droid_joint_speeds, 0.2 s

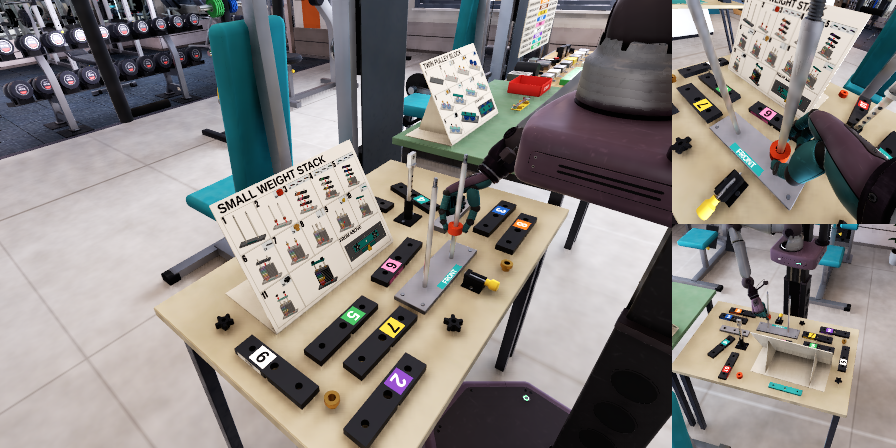R joints 84 93 36 111 -27 11 -64, 320 -40 107, -22 41 -88, 89 45 -2, 16, tips 16 25 124, 16 68 125, 6 45 63, -10 43 56, -22 42 51. Torso joints 906. Base. Camera -57 673 640, 62 -55 -56, -68 -73 -5

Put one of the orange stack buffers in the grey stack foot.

[0.02, 0.48, -0.08, -0.47, -0.12, 0.08, -0.19, 0.99, 0.000, 0.000, 0.000, 0.000, 0.000, 0.000, 0.000, 0.000, 0.000, 0.000, 0.000, 0.000, 0.000, 0.000, 0.000, 0.000, 0.000, 0.000, 0.00]
